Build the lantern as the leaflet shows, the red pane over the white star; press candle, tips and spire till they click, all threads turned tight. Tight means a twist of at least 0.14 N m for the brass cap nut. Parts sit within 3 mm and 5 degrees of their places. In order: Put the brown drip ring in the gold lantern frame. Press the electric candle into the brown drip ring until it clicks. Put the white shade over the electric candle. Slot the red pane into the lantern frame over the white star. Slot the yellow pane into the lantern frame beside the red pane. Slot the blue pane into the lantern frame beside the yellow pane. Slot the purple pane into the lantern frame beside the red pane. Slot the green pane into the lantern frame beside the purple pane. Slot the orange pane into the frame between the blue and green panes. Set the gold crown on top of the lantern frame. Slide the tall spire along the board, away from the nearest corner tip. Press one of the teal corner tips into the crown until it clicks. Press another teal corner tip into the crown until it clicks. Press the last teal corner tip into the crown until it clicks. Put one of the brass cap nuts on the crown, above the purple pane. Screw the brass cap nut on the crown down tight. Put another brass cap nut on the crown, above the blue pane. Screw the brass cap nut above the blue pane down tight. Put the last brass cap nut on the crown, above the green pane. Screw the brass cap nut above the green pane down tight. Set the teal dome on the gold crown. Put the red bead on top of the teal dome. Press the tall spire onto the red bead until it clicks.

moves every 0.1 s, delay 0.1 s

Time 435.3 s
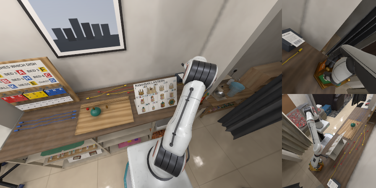C548 R628663422501600500597499525027t521542676i534590678m509591678r486557594l470555584e556557324 E485548

Rt500501500i500498500m500498500
Rt500503500i500496500m500495500
hold
Rt500503500i500495500m500495500
Rt500503500i500495500m500495500
Rt500503501i500495500m500495500
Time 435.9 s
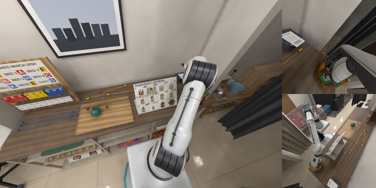C548 R628663423501600500597499525019t521545676i534586678m509586678r486557594l470555584e556557324 E485548

R499500498t500503501i499495500m500501500
Rt500504500i499495500
Rt500501500i500495500
Rt500507498i499497499m500496499
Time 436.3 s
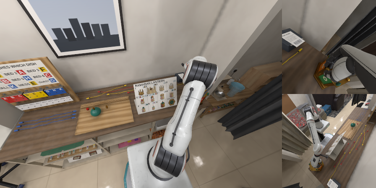C548 R628663422501600500597499525013t521549677i534581678m509585678r486557594l470555584e556557324 E485548

Rt502519494i498492496m500490496r500501497l500501497
Rt503530489i497487494m499486494r500500496l501500496
Rt503532488i497485494m499485493r500500496l501501496
Rm499485493r500500496l501501496
